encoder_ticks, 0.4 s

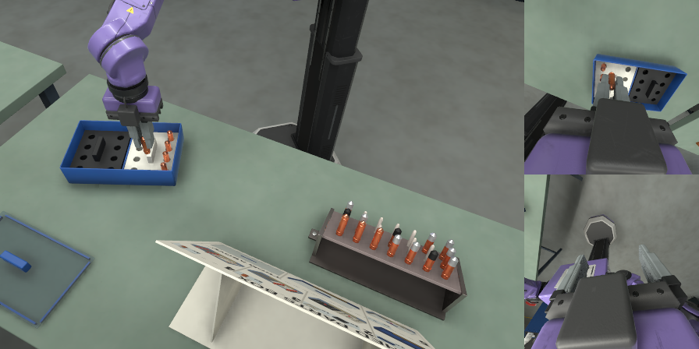R joints 170 41 55 88 34 -159 112, 353 -235 1441, 0 0 -100, 0 -100 0, 94. L joints 113 -6 -49 76 73 -71 39, 550 475 997, 1 4 -100, 95 -31 0, 13. Torso joints 834. Base. Camera 487 1060 1587, -20 -58 -79, -96 28 4
3981,2511,2676,3052,2439,244,3318,94,3334,1981,1489,2916,2879,1244,2491,13,834,0,0,2048

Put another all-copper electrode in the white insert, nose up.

3982,2511,2675,3052,2441,243,3318,94,3246,2017,1519,2746,2880,1198,2636,0,833,0,0,2048
